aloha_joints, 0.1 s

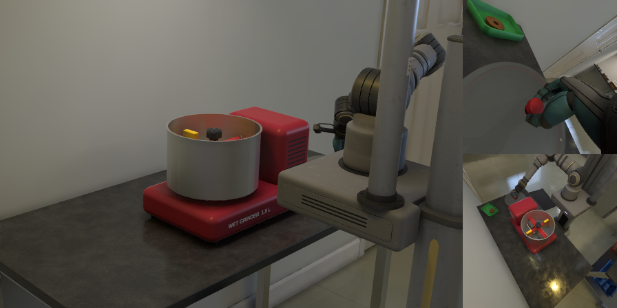R joints 85 74 48 93 55 -37 -86, 413 -388 52, 0 0 -100, 53 -85 0, 28, tips 13 18 104, 20 59 105, 5 59 106. Torso joints 586. Base. Camera -679 1227 731, 65 -69 -33, -72 -70 4
[1.483, 1.300, 0.839, 1.629, 0.952, -0.652, -1.504, 0.35, 0.013, 0.018, 0.104, 0.020, 0.059, 0.105, 0.005, 0.059, 0.106, 0.586, 0.000, 0.000, 0.000]

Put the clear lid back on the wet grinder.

[1.529, 1.150, 0.917, 1.743, 1.096, -0.693, -1.561, 0.17, 0.015, 0.038, 0.099, 0.018, 0.047, 0.103, 0.004, 0.048, 0.102, 0.587, 0.000, 0.000, 0.000]
